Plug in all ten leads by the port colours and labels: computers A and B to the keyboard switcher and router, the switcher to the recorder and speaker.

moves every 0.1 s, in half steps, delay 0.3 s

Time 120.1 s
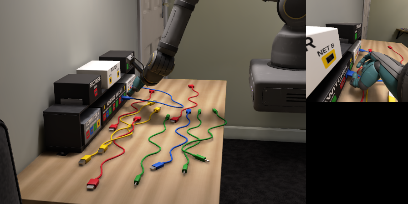C516 R479588587434573519527499596008t513525590i515556592m505537555e543486557

R503494501
hold
hold
B499497500
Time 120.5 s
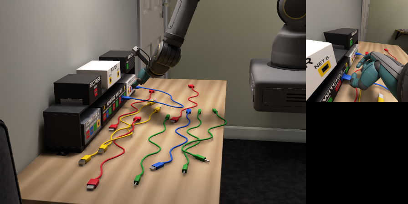C516 R484581586434573519527499596010t514524590i515555591m505537561e546480556

B496488500
B491476500
B486463500
B482452500
B479444500
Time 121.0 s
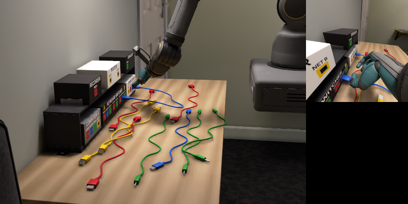C516 R485581587434573519527499596010t514524590i515555591m505537562e547480557

B478440500
B478440500
B478442500
B480447500
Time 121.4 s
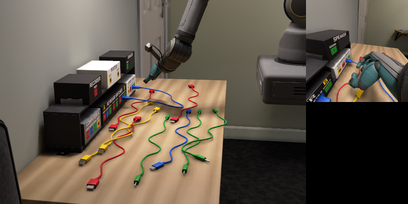C516 R495581604434573519527499596010t514524590i515555591m505537562e557480574

B483454500
B487465500
B491477500
B496490500
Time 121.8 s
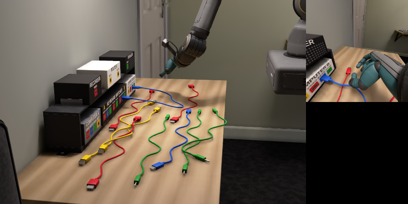C516 R507581624434573519527499596010t514524590i515555591m505537562e570480596

hold
hold
hold
hold
